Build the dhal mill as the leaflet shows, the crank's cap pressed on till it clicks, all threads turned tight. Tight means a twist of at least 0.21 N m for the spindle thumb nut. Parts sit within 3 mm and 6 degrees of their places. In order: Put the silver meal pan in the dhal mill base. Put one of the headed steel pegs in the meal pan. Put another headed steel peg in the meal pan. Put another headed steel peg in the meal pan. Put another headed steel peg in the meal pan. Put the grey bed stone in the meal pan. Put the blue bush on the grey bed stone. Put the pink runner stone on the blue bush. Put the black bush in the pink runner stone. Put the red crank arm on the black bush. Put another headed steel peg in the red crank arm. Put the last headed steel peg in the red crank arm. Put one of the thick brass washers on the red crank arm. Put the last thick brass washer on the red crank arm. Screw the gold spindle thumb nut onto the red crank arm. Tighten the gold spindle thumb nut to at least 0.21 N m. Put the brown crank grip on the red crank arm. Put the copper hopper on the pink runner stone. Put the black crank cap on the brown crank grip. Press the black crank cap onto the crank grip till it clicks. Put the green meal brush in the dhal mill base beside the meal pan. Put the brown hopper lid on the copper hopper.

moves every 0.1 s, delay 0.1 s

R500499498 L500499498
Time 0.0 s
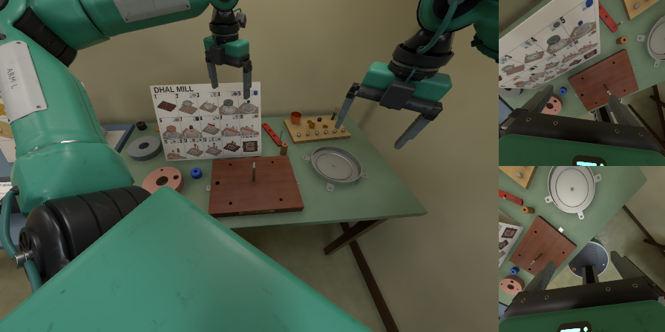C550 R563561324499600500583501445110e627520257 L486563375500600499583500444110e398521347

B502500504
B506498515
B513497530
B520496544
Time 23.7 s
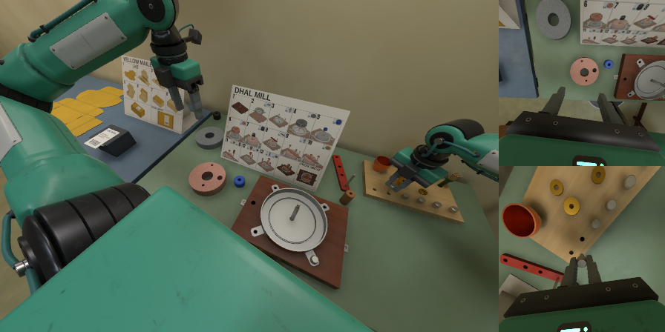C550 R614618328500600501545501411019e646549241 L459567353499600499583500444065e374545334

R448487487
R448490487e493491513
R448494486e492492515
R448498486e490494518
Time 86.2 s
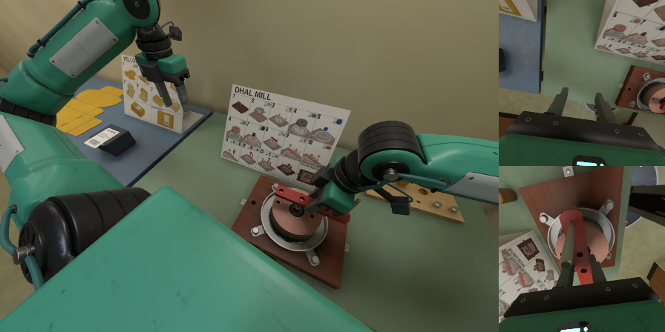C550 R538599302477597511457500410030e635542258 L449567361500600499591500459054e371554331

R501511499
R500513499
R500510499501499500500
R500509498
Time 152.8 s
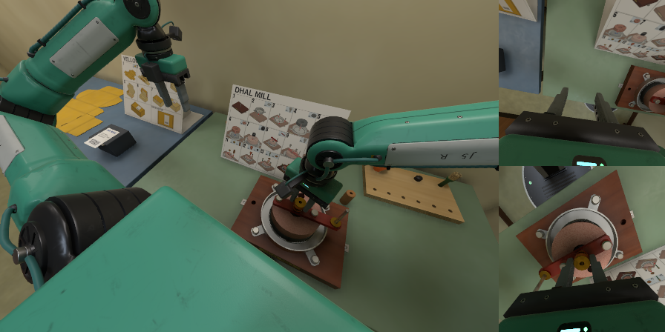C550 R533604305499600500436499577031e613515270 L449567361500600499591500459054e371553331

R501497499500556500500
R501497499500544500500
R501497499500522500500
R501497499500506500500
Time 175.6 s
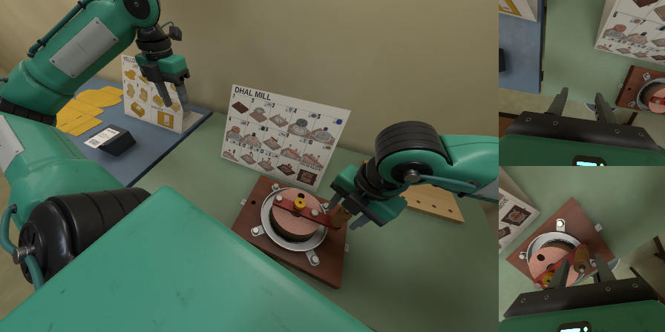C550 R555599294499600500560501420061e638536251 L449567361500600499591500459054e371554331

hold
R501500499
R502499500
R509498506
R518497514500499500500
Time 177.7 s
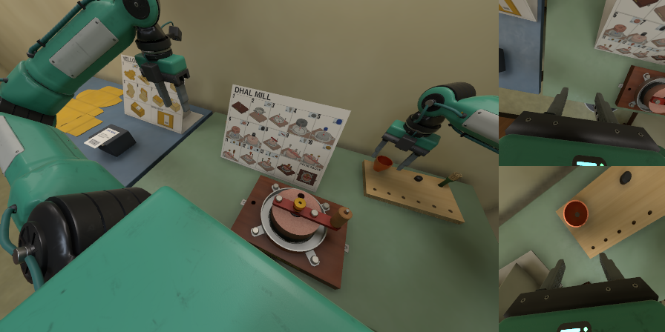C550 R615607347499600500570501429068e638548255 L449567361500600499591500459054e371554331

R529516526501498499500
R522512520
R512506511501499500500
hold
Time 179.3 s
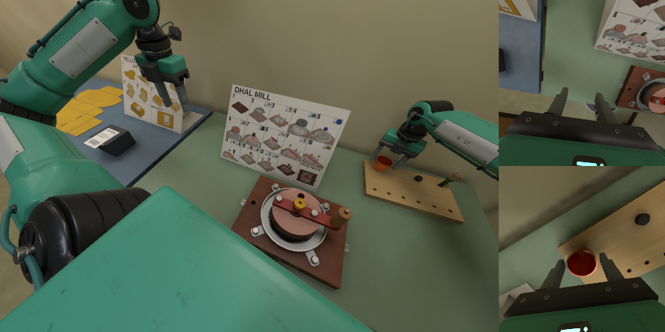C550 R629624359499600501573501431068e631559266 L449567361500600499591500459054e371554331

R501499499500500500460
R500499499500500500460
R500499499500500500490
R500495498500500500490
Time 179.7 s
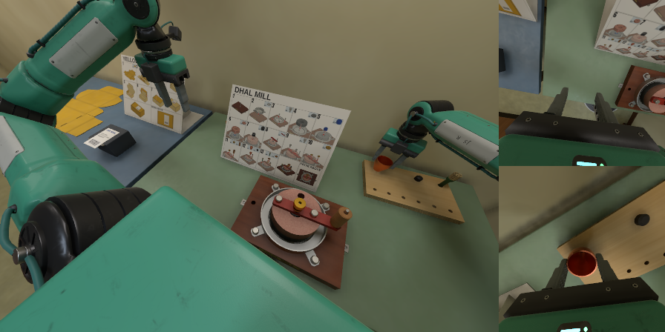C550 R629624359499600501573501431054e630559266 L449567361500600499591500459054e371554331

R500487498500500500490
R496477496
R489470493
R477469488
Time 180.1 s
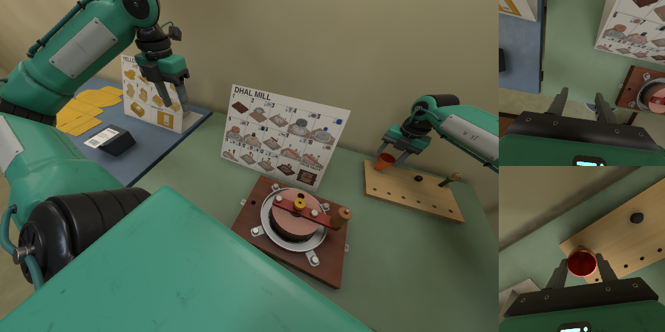C550 R628618359499600501573501431054e631556265 L449567361500600499591500459054e371554331

R464473482
R456476478e507484488
R454478476e505484491
R453479476e503485493
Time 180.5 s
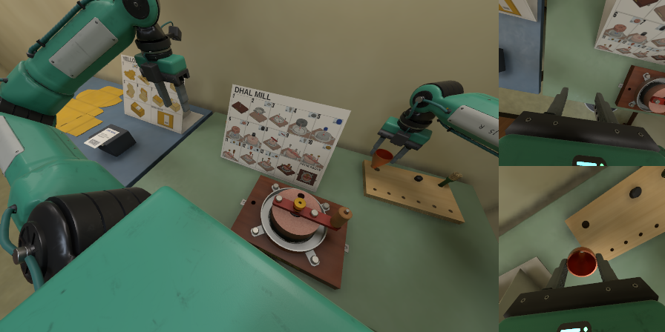C550 R613607352500600501573501431054e634549260 L449567361500600499591500459054e371554331

R453481476
R452483476
R452484476
R451485476
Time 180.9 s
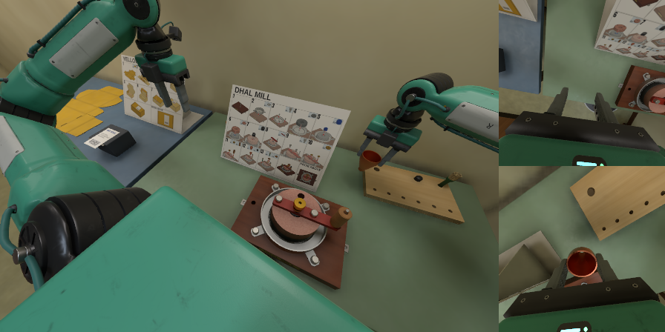C550 R591599341500600501573501431054e635543258 L449567361500600499591500459054e371554331

R450486476
R450488476
R450491476e490490510
R450493475e488490512
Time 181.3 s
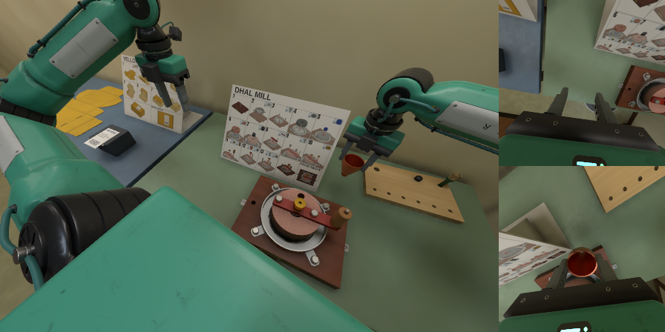C550 R573595332500600500573501431054e633540260 L449567361500600499591500459054e371554331

R450494475e486490514
R450496475e484492516
R450497475
R455499477
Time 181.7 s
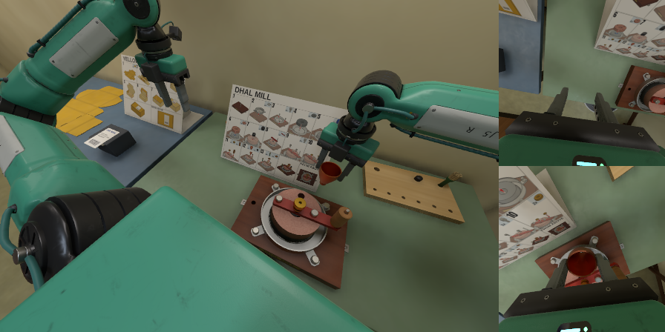C550 R550593321500600500573500431054e626534267 L449567361500600499591500459054e371554331

R463500481
R476500487
R489500494
hold
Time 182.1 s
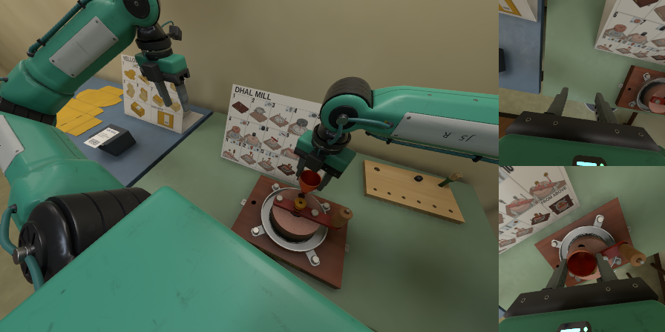C550 R539593316499600500573500431054e621533271 L449567361500600499591500459054e371553331

hold
hold
R500505498
R500511498501500500500
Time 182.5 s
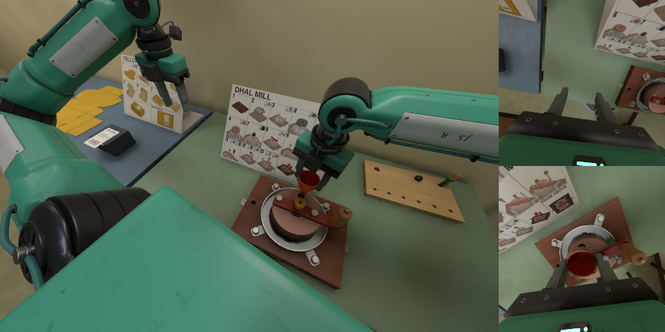C550 R538594316499600500573501431054e621534272 L449567361500600499591500459054e371553331

R501513499
R501510499
R500509499
R500508498
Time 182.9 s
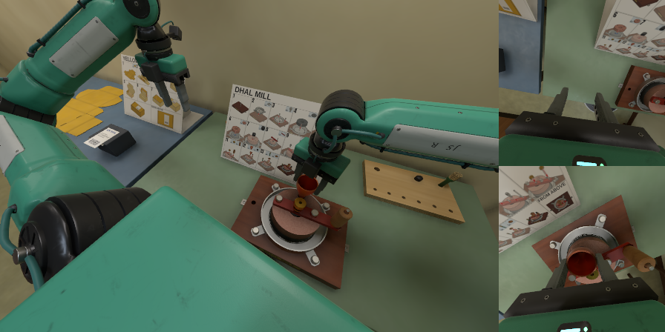C550 R538599316499600501573501431054e621537272 L449567361500600499591500459054e371553331

R500509498
R501509499
R501506499
hold
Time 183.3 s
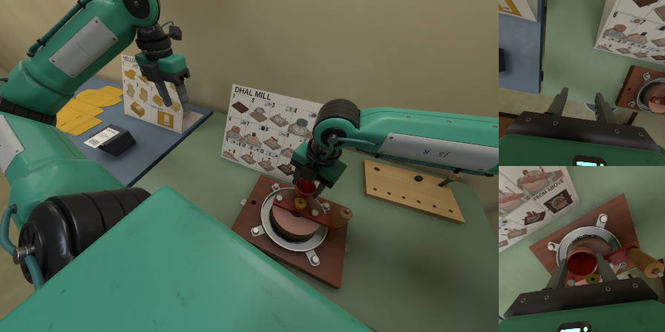C550 R539603316499600500573501431054e621539273 L449567361500600499591500459054e371553331

hold
R500499499500500500513
hold
hold
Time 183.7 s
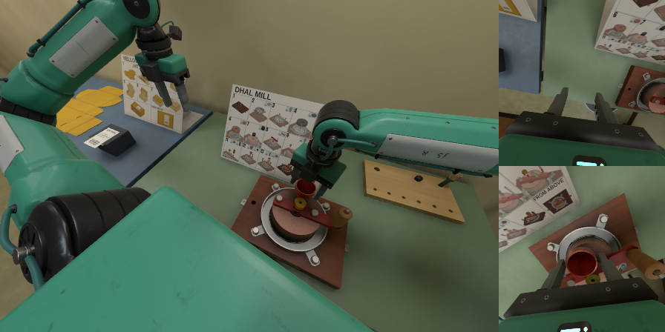C550 R539603316499600500573501431067e621539273 L449567361500600499591500459054e371553331

hold
R500497498
R500488498
R504478499e502488495
R518477503500501500500e510487487
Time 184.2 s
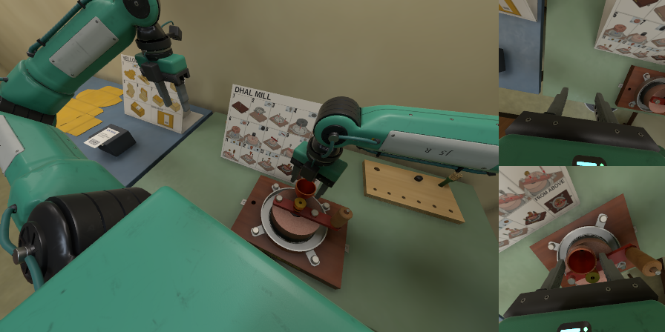C550 R539600316499600500573501431067e621538272 L449567361500600499591500459054e371553331

R534483506
R547492509500502500500
R553499511500502500500
R554503512500502500500
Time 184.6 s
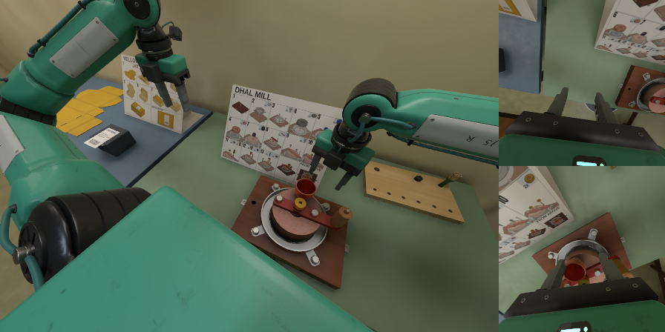C550 R553595319499600501571501430067e628535265 L449567361500600499591500459054e371554331

R553504512500502500500
R552505511500502499500
R553507511500502499500
R554508511501503500500e513506481
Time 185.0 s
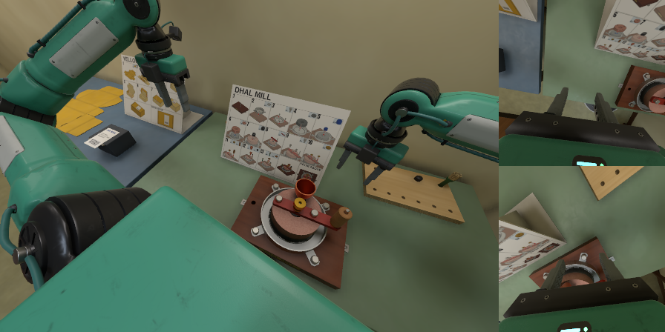C550 R575597325499600500569501428067e636539255 L449567361500600499591500459054e371554331

R554509511501503500500e512507482
R553509511
R551511511500502499500
R551512512
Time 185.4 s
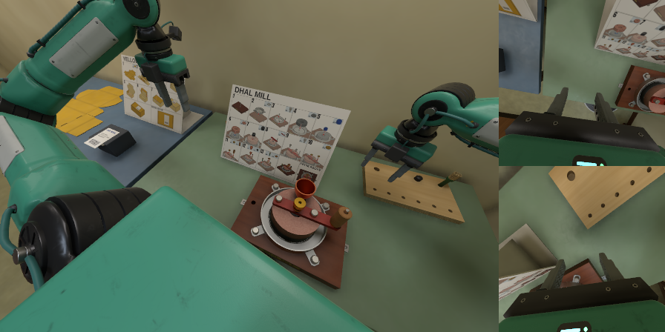C550 R597601330499600501567502426067e641543248 L449567361500600499591500459054e371554331

R552512511500502500500
R552513511500502500500
R552515511501503499500
R550516511501502499500
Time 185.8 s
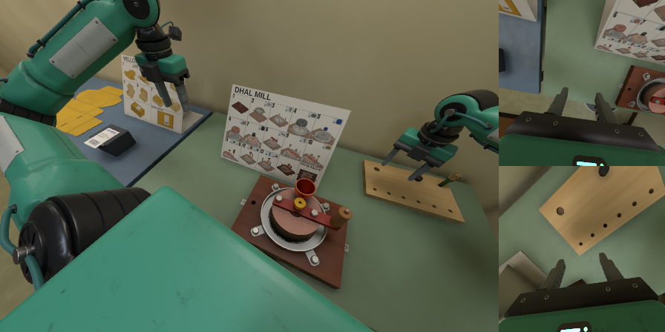C550 R622607336499600501564501423067e644548245 L449567361500600499591500459054e371554331

R550517511500502500500
R550517511500502500500
R549518511501502499500
R549519511501502499500
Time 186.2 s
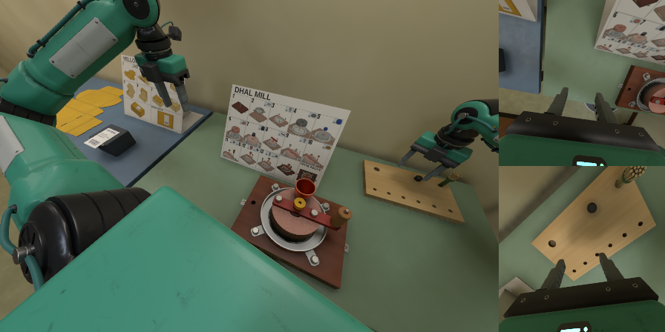C550 R640614341499600501562501422067e643552247 L449567361500600499591500459054e371554331

R547519510500502499500
R540517509
R531513507501501499500
R517506504
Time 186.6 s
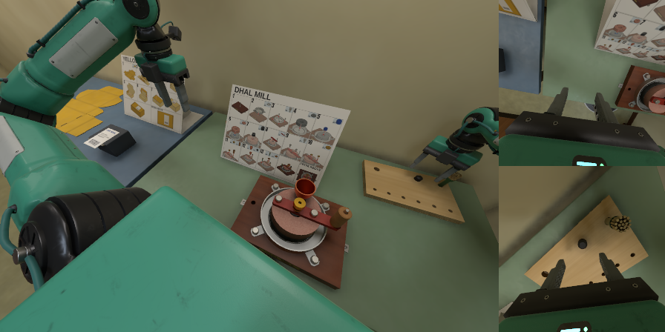C550 R658622345499600500560501420067e640558253 L449567361500600499591500459054e371554331

hold
hold
R499499499
hold
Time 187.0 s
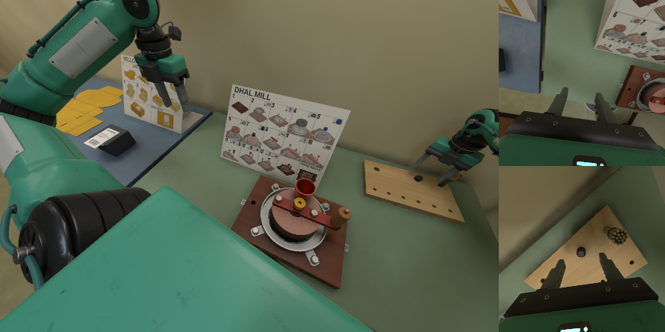C550 R661623346500600501560501420067e639559255 L449567361500600499591500459054e371554331

R500500499
R500500499
R500500499
hold
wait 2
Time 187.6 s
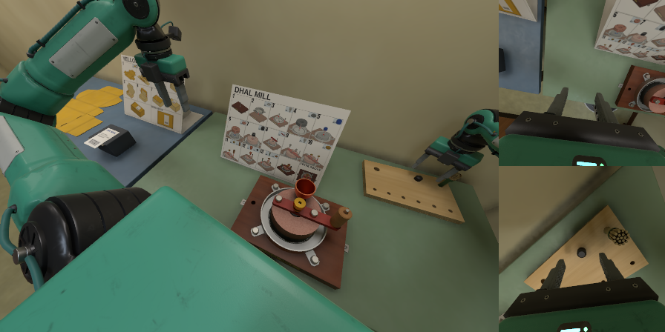C550 R661623346500600501560501420067e638559255 L449567361500600499591500459054e371554331

R501509499500500501467
R502519500
R501524500
R500520499
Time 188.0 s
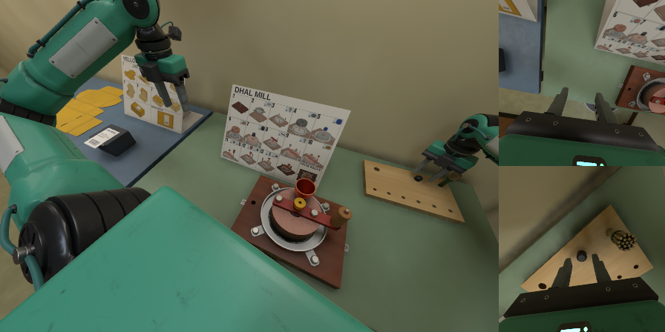C550 R662628347499600501560502420034e638561256 L449567361500600499591500459054e371554331

R500512498
hold
R500499499
hold
hold
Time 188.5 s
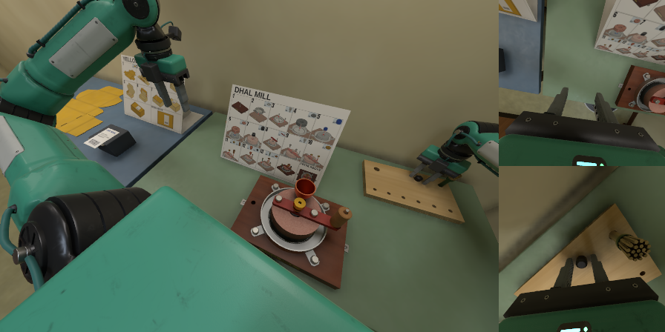C550 R662633347499600501560501420034e637564257 L449567361500600499591500459054e371554331

hold
hold
R500498498
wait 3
R500499499500501500466
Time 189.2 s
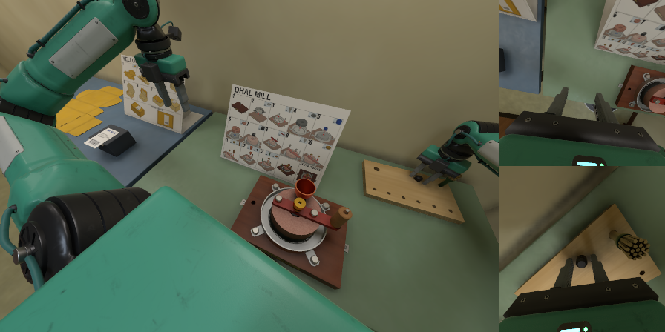C550 R662632347499600501560501420034e637564256 L449567361500600499591500459054e371554331

hold
hold
hold
R498493497
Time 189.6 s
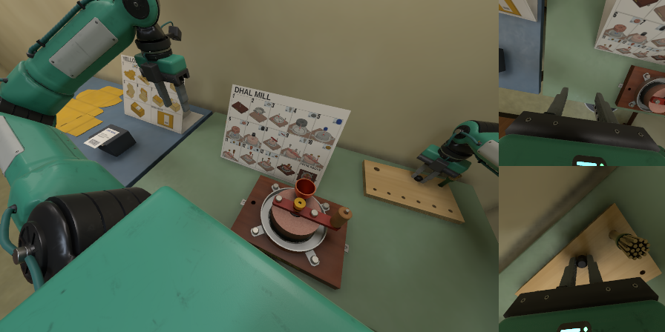C550 R662632347499600501559501419021e637564257 L449567361500600499591500459054e371554331

R495482496500499500500
R486474491e508482489
R471471484
R459472478
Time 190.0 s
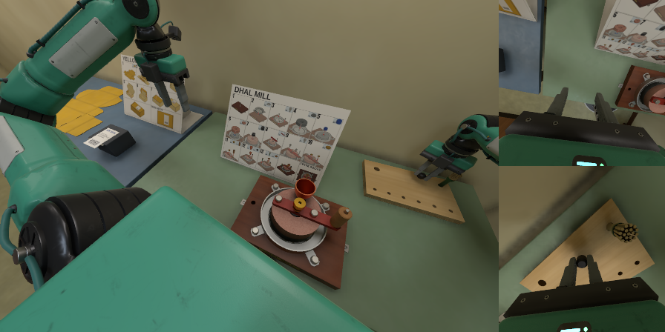C550 R655623343500600501560501420021e641557251 L449567361500600499591500459054e371554331

R455472476
R455473476
R455473476
R454474476
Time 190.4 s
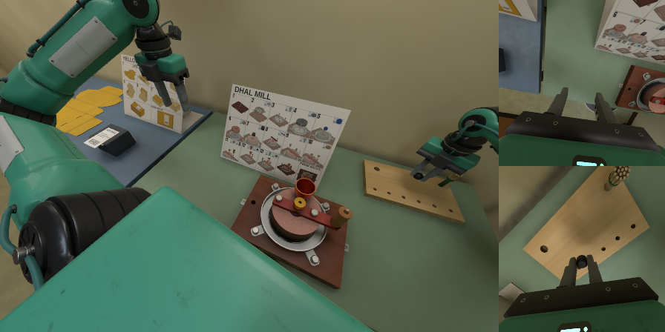C550 R637612334500600501560501420021e646550240 L449567361500600499591500459054e371554331

R453475476
R453476476
R452477476
R452478476e500486495
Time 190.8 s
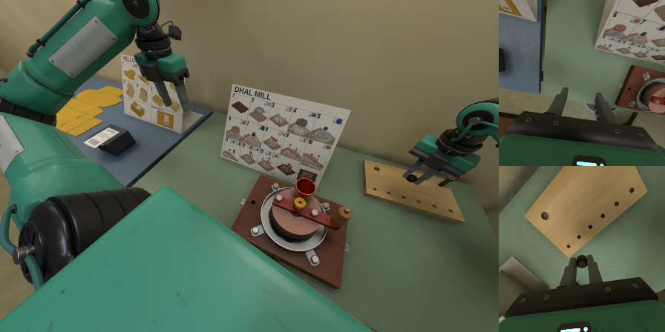C550 R620604326500600501560501420021e647547236 L449567361500600499591500459054e371554331

R452479475
R452480476
R451482475
R451483476
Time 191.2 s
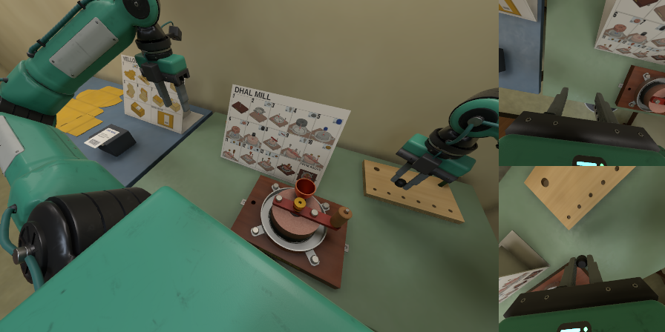C550 R598595315500600501560501420021e647540235 L449567361500600499591500459054e371554331

R451484475e494486508
R450484475e492484511
R450486475e491485514
R450487475e489486517
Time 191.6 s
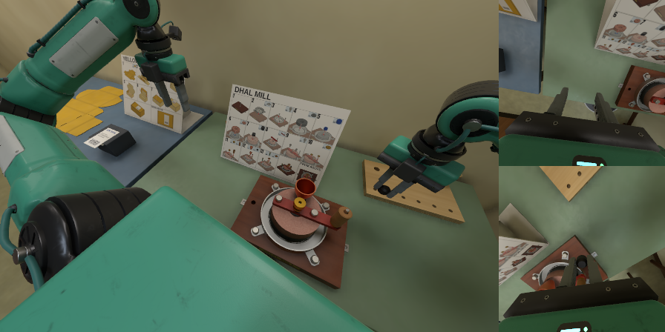C550 R580590306500600501560501420021e645535237 L449567361500600499591500459054e371554331

R450488475e487486520
R454490477e486486520
R461493480
R475496486
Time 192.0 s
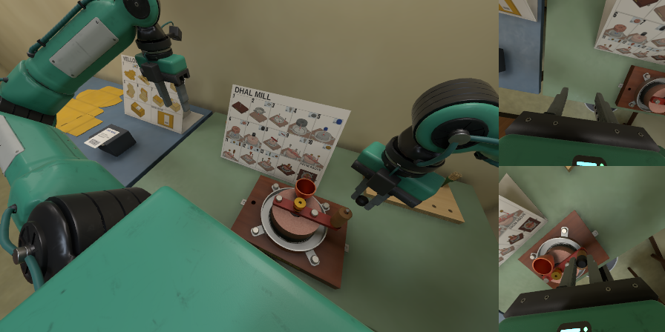C550 R560586296499600500560501420021e640529245 L449567361500600499591500459054e371554331

R489498493
hold
hold
hold
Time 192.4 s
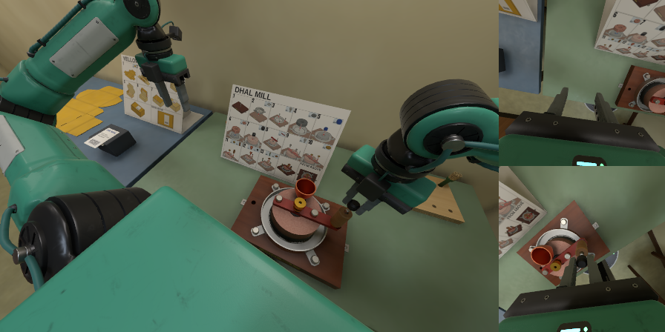C550 R556585294499600500560501420021e637527248 L449567361500600499591500459054e371553331

R500505499
R500511499
R500512499
R501509499
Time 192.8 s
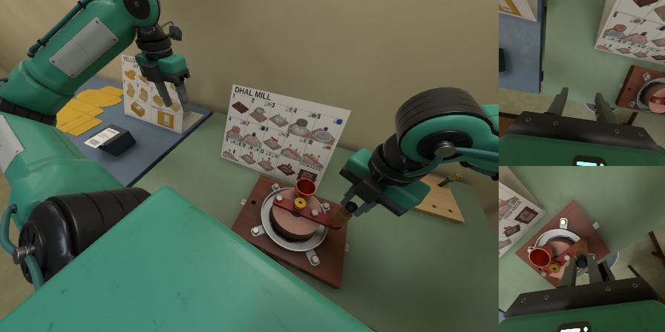C550 R555589294499600500560501420021e637529249 L449567361500600499591500459054e371554331

R500508498
R500507498
R500505498
hold
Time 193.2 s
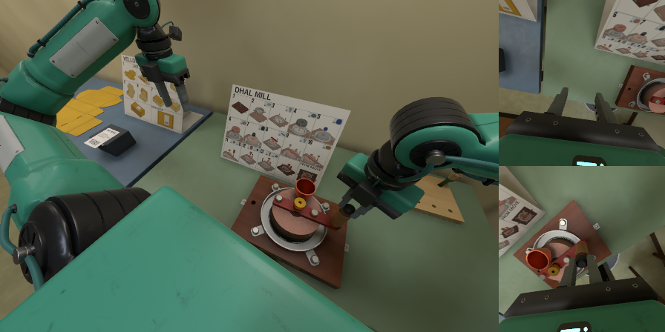C550 R556590294499600501560501420021e638530249 L449567361500600499591500459054e371554331

R499505499
hold
R499504498
R500494498
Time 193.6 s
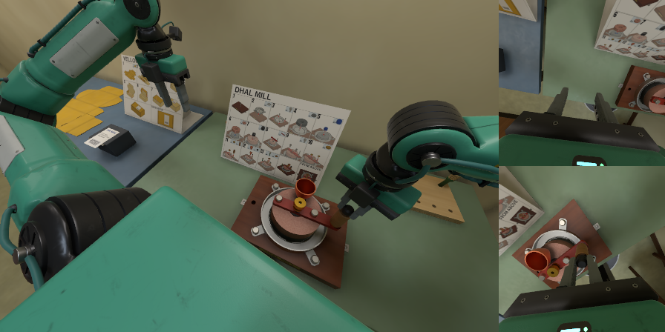C550 R555592294499600500560501420021e638531249 L449567361500600499591500459054e371554331

R500487498
R500484499
R500485499501500499500
R501490499
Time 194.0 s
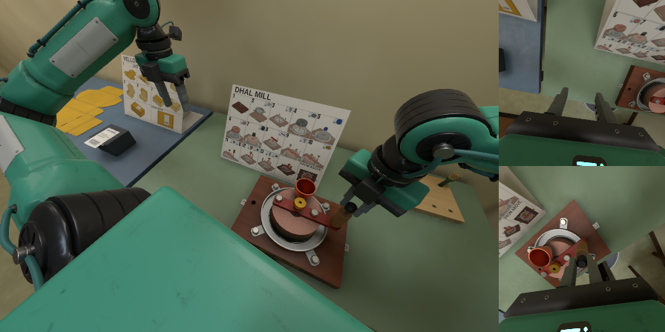C550 R555586294499600501560501420021e637528249 L449567361500600499591500459054e371554331

hold
hold
hold
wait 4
R500506498500500501500
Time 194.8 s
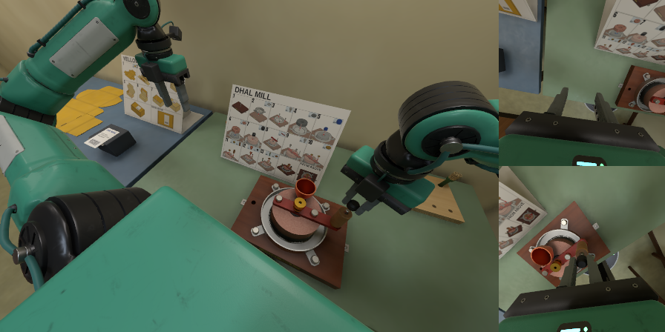C550 R556585294500600501560501420021e637528248 L449567361500600499591500459054e371554331

R500511498e501505501
R500511498499500501500
R500508498
R500507499
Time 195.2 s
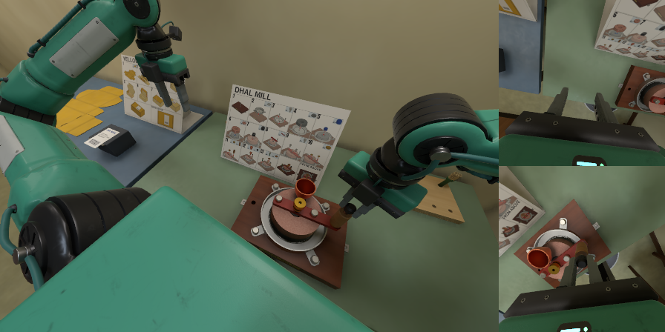C550 R555590294498600500560501420021e638530249 L449567361500600499591500459054e371554331

R500507499
hold
hold
hold
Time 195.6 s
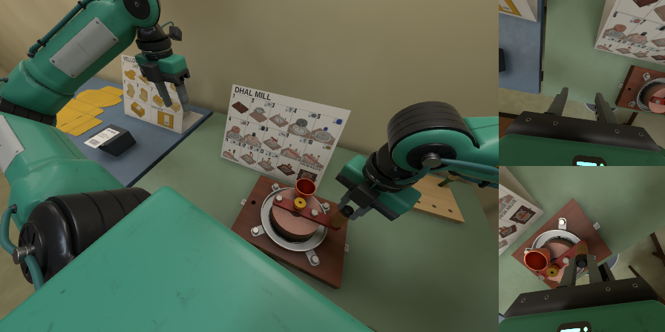C550 R555592294499600500560501420021e638531249 L449567361500600499591500459054e371554331

R500500498
R500500498501500500512
hold
hold
hold
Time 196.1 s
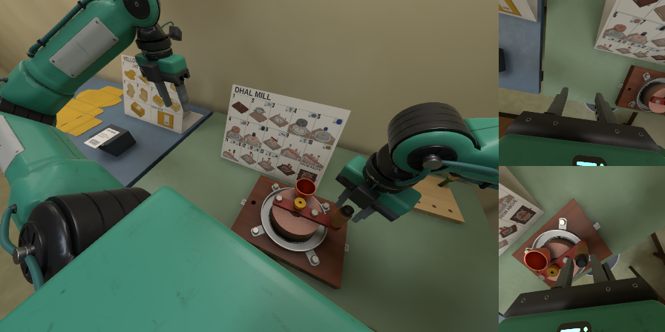C550 R555592294499600501560501420033e638531249 L449567361500600499591500459054e371554331

R500498499
R500494499
R500489499
R501487498
R501487498499500500500
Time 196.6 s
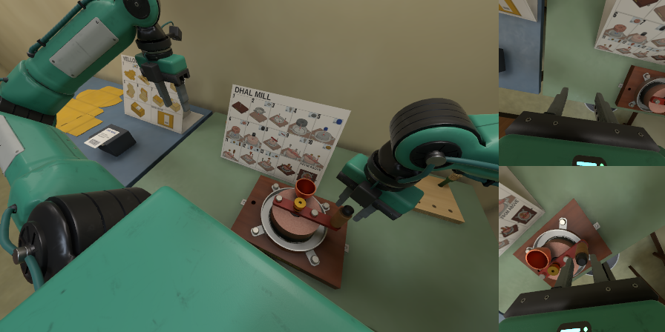C550 R555590294499600500560501420033e638530249 L449567361500600499591500459054e371554331

hold
R500496499500500500500
hold
hold
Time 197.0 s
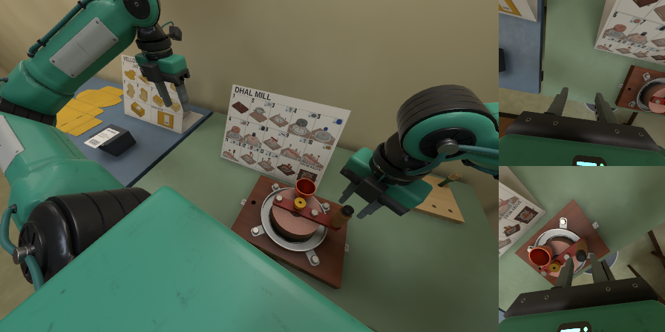C550 R555586294499600500560501420033e637529248 L449567361500600499591500459054e371554331

R500500498500500500467
hold
hold
hold
